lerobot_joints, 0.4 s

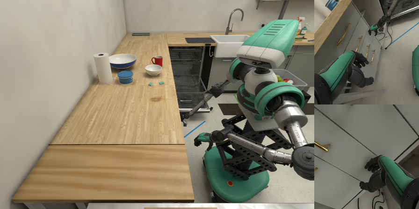R joints 32 28 -54 53 -82 -23 135, 599 -242 513, 50 2 -87, 87 1 50, 46, tips 15 16 124, 21 78 126, 4 78 126, -12 78 122, -27 80 110. L joints 29 81 -48 135 57 -39 8, 370 179 749, 0 0 -100, -66 75 0, 46, tips 15 -16 124, 21 -77 125, 4 -77 125, -13 -78 121, -27 -80 109. Torso joints 183. Base. Camera 634 891 1557, 3 -82 -57, -100 -3 -1
{"right_j1.pos": 31.7, "right_j2.pos": 27.7, "right_j3.pos": -53.5, "right_j4.pos": 53.5, "right_j5.pos": -81.7, "right_j6.pos": -23.0, "right_j7.pos": 135.5, "right_grip.pos": 48, "right_thumb_x.pos": 15.1, "right_thumb_y.pos": 16.3, "right_thumb_z.pos": 124.2, "right_index_x.pos": 20.7, "right_index_y.pos": 77.6, "right_index_z.pos": 125.7, "right_middle_x.pos": 3.6, "right_middle_y.pos": 77.7, "right_middle_z.pos": 125.8, "right_ring_x.pos": -12.4, "right_ring_y.pos": 77.8, "right_ring_z.pos": 121.7, "right_little_x.pos": -27.2, "right_little_y.pos": 80.0, "right_little_z.pos": 109.7, "left_j1.pos": 28.8, "left_j2.pos": 81.3, "left_j3.pos": -47.7, "left_j4.pos": 135.4, "left_j5.pos": 57.0, "left_j6.pos": -38.7, "left_j7.pos": 7.7, "left_grip.pos": 48, "left_thumb_x.pos": 14.9, "left_thumb_y.pos": -16.3, "left_thumb_z.pos": 124.5, "left_index_x.pos": 21.0, "left_index_y.pos": -77.5, "left_index_z.pos": 125.2, "left_middle_x.pos": 3.7, "left_middle_y.pos": -77.5, "left_middle_z.pos": 125.3, "left_ring_x.pos": -12.6, "left_ring_y.pos": -77.8, "left_ring_z.pos": 121.5, "left_little_x.pos": -27.2, "left_little_y.pos": -79.9, "left_little_z.pos": 109.0, "t1.pos": 183.4, "forward.pos": 0.0, "left.pos": 0.0, "turn_left.pos": 0.0}

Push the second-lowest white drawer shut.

{"right_j1.pos": 32.6, "right_j2.pos": 27.1, "right_j3.pos": -54.0, "right_j4.pos": 51.8, "right_j5.pos": -82.8, "right_j6.pos": -22.7, "right_j7.pos": 136.9, "right_grip.pos": 49, "right_thumb_x.pos": 15.2, "right_thumb_y.pos": 16.1, "right_thumb_z.pos": 124.3, "right_index_x.pos": 20.6, "right_index_y.pos": 77.6, "right_index_z.pos": 125.7, "right_middle_x.pos": 4.6, "right_middle_y.pos": 77.5, "right_middle_z.pos": 124.7, "right_ring_x.pos": -12.3, "right_ring_y.pos": 78.3, "right_ring_z.pos": 121.5, "right_little_x.pos": -27.2, "right_little_y.pos": 79.9, "right_little_z.pos": 109.7, "left_j1.pos": 28.9, "left_j2.pos": 81.2, "left_j3.pos": -47.7, "left_j4.pos": 135.3, "left_j5.pos": 57.0, "left_j6.pos": -38.8, "left_j7.pos": 7.6, "left_grip.pos": 48, "left_thumb_x.pos": 15.0, "left_thumb_y.pos": -15.7, "left_thumb_z.pos": 124.2, "left_index_x.pos": 21.0, "left_index_y.pos": -77.4, "left_index_z.pos": 125.2, "left_middle_x.pos": 3.7, "left_middle_y.pos": -77.6, "left_middle_z.pos": 125.3, "left_ring_x.pos": -12.4, "left_ring_y.pos": -78.0, "left_ring_z.pos": 121.4, "left_little_x.pos": -27.4, "left_little_y.pos": -80.2, "left_little_z.pos": 109.1, "t1.pos": 183.4, "forward.pos": 0.0, "left.pos": 0.0, "turn_left.pos": 0.0}
